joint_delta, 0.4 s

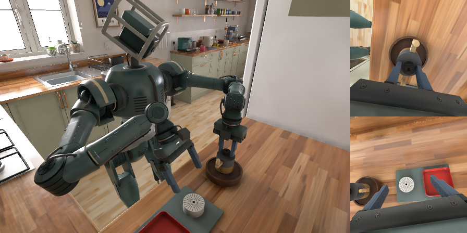R joints 69 47 -54 123 -121 98 57, 480 -181 171, 54 6 -84, 10 -99 0, 110. L joints 89 23 -81 90 -91 98 160, 480 65 120, 0 -1 -100, 100 5 0, 38. Torso joints 425. Base. Camera 738 -527 596, -59 66 -47, 74 67 0

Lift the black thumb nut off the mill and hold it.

L501501498502500498044500 B500500500
